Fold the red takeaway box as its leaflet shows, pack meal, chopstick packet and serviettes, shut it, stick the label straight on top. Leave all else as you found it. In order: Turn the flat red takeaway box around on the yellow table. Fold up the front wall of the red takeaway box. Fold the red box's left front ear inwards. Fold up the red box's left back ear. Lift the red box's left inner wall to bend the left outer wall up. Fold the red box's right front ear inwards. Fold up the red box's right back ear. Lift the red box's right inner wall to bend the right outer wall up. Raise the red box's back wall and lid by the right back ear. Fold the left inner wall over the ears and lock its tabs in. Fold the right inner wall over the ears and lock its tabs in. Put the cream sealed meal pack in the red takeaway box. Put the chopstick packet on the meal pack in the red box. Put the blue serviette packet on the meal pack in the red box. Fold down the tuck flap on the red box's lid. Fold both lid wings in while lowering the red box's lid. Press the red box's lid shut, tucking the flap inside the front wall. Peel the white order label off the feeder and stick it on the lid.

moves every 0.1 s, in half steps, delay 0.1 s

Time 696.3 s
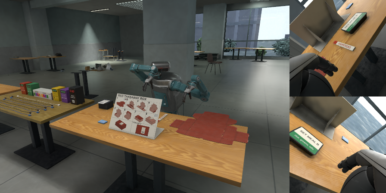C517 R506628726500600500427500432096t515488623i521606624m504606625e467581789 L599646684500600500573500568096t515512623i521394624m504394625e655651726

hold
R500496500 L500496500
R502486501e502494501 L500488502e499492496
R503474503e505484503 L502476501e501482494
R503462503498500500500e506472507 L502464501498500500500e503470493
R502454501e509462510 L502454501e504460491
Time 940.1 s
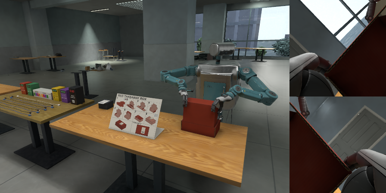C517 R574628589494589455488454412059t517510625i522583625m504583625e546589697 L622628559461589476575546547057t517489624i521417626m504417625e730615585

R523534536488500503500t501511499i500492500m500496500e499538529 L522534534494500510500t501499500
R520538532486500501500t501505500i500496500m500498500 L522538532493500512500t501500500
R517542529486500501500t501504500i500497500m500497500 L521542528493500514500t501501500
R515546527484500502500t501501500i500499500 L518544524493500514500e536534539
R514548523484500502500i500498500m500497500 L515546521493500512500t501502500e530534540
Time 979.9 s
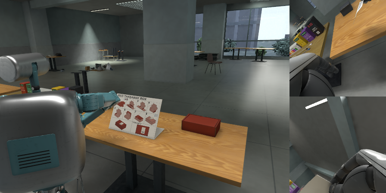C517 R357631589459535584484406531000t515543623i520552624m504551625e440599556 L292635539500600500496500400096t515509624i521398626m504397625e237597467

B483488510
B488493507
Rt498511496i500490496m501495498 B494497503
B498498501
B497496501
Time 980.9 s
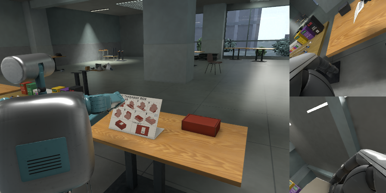C517 R364631580456535582483406531000t514542624i521551624m504551626e449599549 L302635527500600500500500400096t515509624i521398626m504397625e250597451

B476477508
B472475509
B469473509
B467470510
B464467511
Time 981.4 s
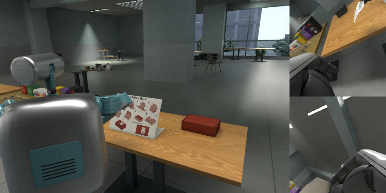C517 R377631570453535581482406530000t514543623i521551624m504551625e462599542 L317635515500600500504500400096t515509624i521398626m504397625e266597439

B461465512
B459463513
B457461514
B455459514
Rt500512495m501493496 B453457515
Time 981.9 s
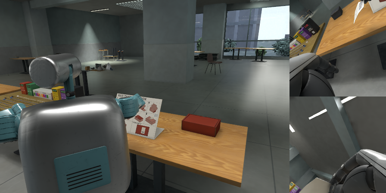C517 R398631556449535579481406529000t514543623i521551624m504551625e483599533 L340635498500600500509500400096t515509624i521398626m504397625e292597420

B452455516
B450454516
B449453516
B447452516
B446452517
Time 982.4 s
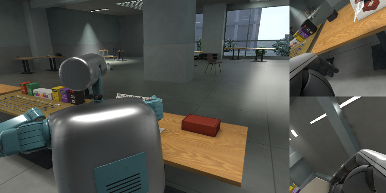C517 R424631540444535575479406528000t514543623i521551624m504551625e510599522 L370635478500600500515500401096t515509624i521398626m504397625e326597398

B446451517
B446450517
B446450517
B446450517
B446450518
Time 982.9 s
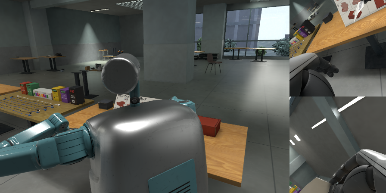C517 R454631524439535571477406527000t514543623i521551624m504551625e541599512 L404635459500600500521500402096t515509624i521398626m504397625e365597376

B446451518
B447451517
Rt501512496i499490496 B447452516
B448453516
B450455516
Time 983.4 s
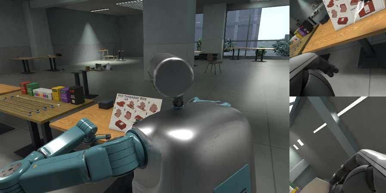C517 R484631511435535567475406525000t514542624i522551624m504551625e571599504 L438635442500600500527500404096t515509624i521398626m504397625e405597357

B452456515
B454457514
B455459514
B457461514
B460463513
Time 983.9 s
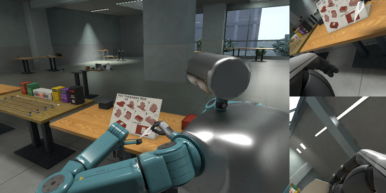C517 R511631500431535563474406524000t515543624i522551625m504550625e599599499 L469635430500600500533500406096t515509624i521398626m504397625e442597342

B462465512
B464468511
Rt501513495i498490495m501495497 B467471510
B470473510
B473475509
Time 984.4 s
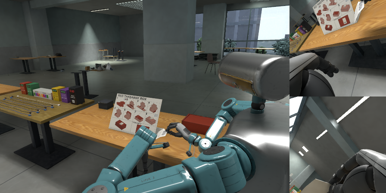C517 R532630493428535560473406522000t515543624i522551624m505550625e621599496 L493635421500600500537500407096t515509624i521398626m504397625e471597332

B476478507
B479482506
B483485506
B486487505
B489490503
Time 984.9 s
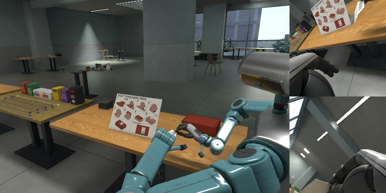C517 R544630490427535558472406522000t515543624i522551624m505550625e634599495 L508635417500600500539500408096t515509624i521398626m504397625e489597327

B493494502
B496497501
hold
Rt501513495m500495498
hold
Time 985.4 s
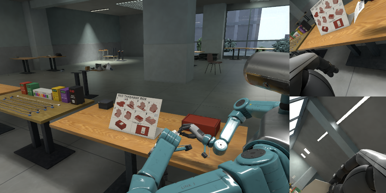C517 R547631489427535558472406522000t515543624i522551624m505550625e638599494 L511635416500600500540500408096t515509624i521398626m504397625e494597325

hold
R500496500495504503500
R500492498487508507500
R497488497479514513500
R497484497473516517500
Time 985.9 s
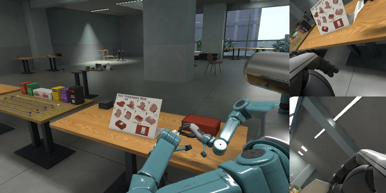C517 R547629489428536559477407528000t515543624i522551624m505550625e638600494 L511635416500600500540500408096t515509624i521398626m504397625e494597325

R497482497471518517500
R498484499473518517500
R497486497477516516500
R498490499484512510500e493524489
R500496500491506506500
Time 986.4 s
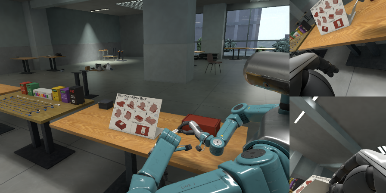C517 R546625488431540561496415552000t515543624i522551624m505550625e634606491 L511635416500600500540500408096t515509624i521398626m504397625e494597325

hold
R500500500500500500500
hold
hold
B499498501
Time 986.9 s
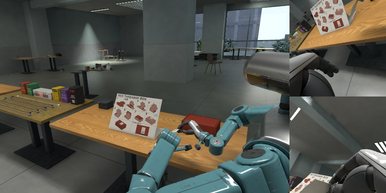C517 R546625488432540561498416554000t515543624i522551624m505550625e634608490 L511635416500600500540500408096t515509624i521398626m504397625e494597325

B498494503
B497490506
B496486508
B495482510
B493478512
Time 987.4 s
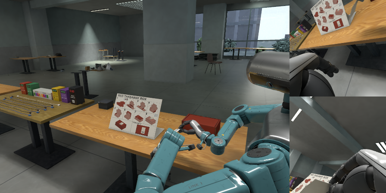C517 R549625489430540559497416554000t515543624i522551624m505550625e635608492 L515635416500600500542500409096t515509624i521398626m504397625e499597325

B492475514
Rt502513495 B491471516
B490467518
B489463520
B489460522
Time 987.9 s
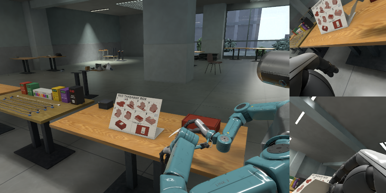C517 R556625492427540555494416554000t515543624i522551624m505550625e642608500 L526635417500600500547500412096t515509624i521398626m504397625e515597325

B488457524
R500500500 B487453526
B486450528
B485448529
B484445530
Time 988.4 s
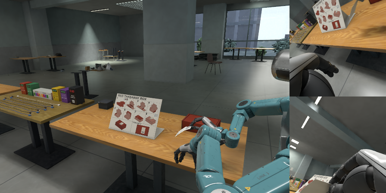C517 R567625497422540548489416553000t515543624i522551624m505550625e651608513 L545635420500600500556500417096t515509624i521398626m504397625e541597327

B483442532
B483440533
B483438534
B482436535
B482434537
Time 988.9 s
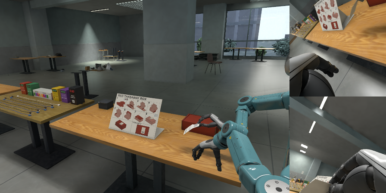C517 R580625506416540537482416551000t515543624i522551624m505550625e662608532 L568635426500600500566500425096t515509624i521398626m504397625e576597334

B481432538
B481431538
B481430538
B481429539
B480429539
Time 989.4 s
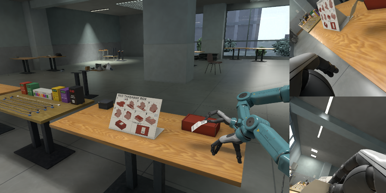C517 R594625518412540525475416548000t515543624i522551624m505550625e671608555 L594635437500600500576500435096t515509624i521398626m504397625e615597347

B480429539
B480428540
B480428540
B480428539
B481429539
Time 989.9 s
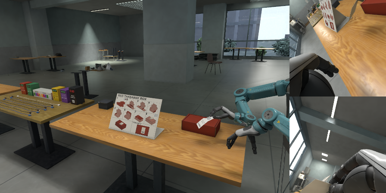C517 R607625533409540511468416543000t515543624i522551624m505550625e677608581 L619635453500600500585500447096t515509624i521398626m504397625e653597366

B481430539
B481431538
B481432537
B481434537
Rt503514495 B482435536
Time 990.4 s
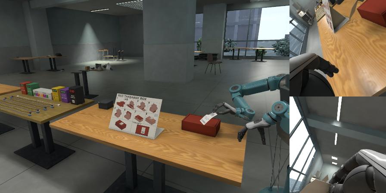C517 R617625548408540498462416538000t515543624i522551624m505550625e679608607 L641635471500600500592500460096t515509624i521398626m504397625e687597391

B483437535
B483439534
B483441532
B484444531
B485447530
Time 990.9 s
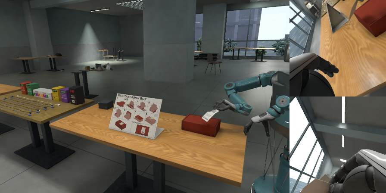C517 R624625563410540486457416533000t516543624i522551624m505550625e678608630 L657635490500600500596500473096t515509624i521398626m504397625e714597417

B486450528
B486452526
B487455524
B488459523
B489463521
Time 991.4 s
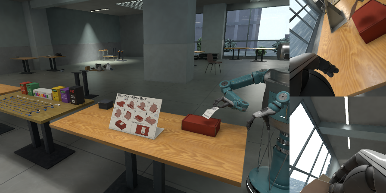C517 R628625576412540476454416528000t516543624i522551624m505550625e674608648 L669635506500600500598500483096t515509624i521398626m504397625e733597440

B490466519
B491469517
B492473515
B493477513
B494481511
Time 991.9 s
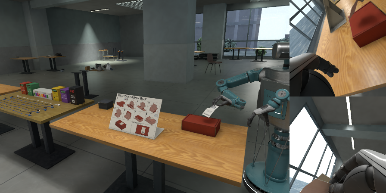C517 R629625584413540470452416525000t516543624i522551624m505550625e671608660 L675635517500600500599500489096t515509624i521398626m504397625e744597456

B495485508
B496489506
B498493504
B499496502
B501495501
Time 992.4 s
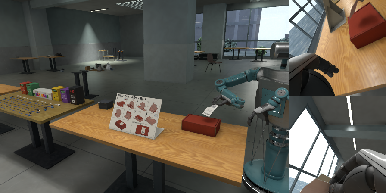C517 R630625587414540468452416524000t516543624i522551624m505550625e669608664 L677635521500600500600500492096t515509624i521398626m504397625e749597463

B504487503
B507476505
B509465508
B512456510
B514449511
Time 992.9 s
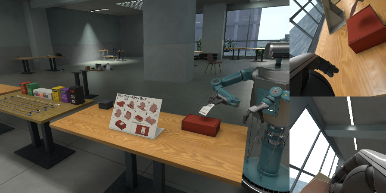C517 R624625595415540467451416523000t516543624i522551624m505550625e663608671 L672635530500600500600500494096t515509624i521398626m504397625e746597472

B516443512
B517439514
B518438515
B517438514
B517440513
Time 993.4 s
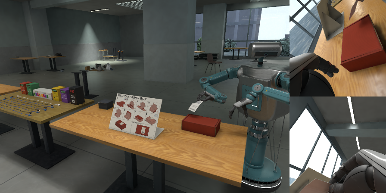C517 R606625616417540462450416520000t516543624i522551624m505550625e643608694 L658635553500600500600500499096t515509624i521398626m504397625e735597498

B516443513
B514449512
B512457510
B509466507
B507476505
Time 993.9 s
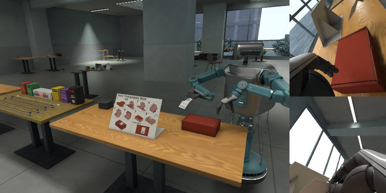C517 R590625633418540459449416518000t516543624i522551624m505550625e622608714 L645635573500600500600500503096t515509624i521398626m504397625e723597523

B504486503
hold
hold
R508500484500494500500 L489504488500504498500t500497501i500499500m500501500 B500500500
R515502468500488500500 L470512478501510494500t500493501i500505500m500507500
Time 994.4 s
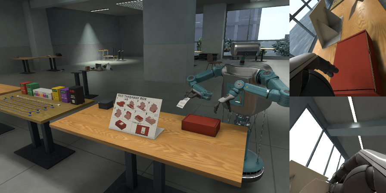C517 R588625636419540458449416518000t516543624i522551624m505550625e617608718 L642635576501600500600499504096t515509624i521398626m504397625e720597528

R524506445502480500500 L448520465500516490500i500509500m500510500
R536506426502472500500e497498462 L437522453499520488500t500496500i500504500m500505500
R543506412502468500500e498494455 L447520457500516490500t500498499i500503499m500504500
R540506410504468499500e499494453 L462514470500512492500t500497500
R542506410502466500500t503515494i498488495e501496454 L480506484t500498500i500501500m500501500
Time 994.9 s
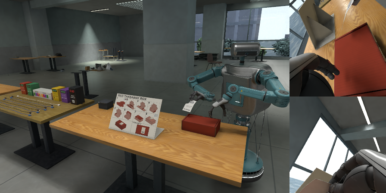C517 R596627617430541442446416505000t516543624i522551624m505550625e617608710 L629640567510600499599490490081t515502625i521406625m504405625e713598530

R541508412502466500500t503517493i498487494m500494497e504496456 Lt500487501i500507501m500506500
R534514426502472500500t503519491i498486493m500493496e505498462 Lt500498500i500503500m500501500
R526520446502480500500t504520491i499485493 Lt500492500i500507500m500503500
R515528470502488500500t504517493i501488495m500494497 Lt500505499i500496500m500498500
R505534488t504514495i503492497m500497498
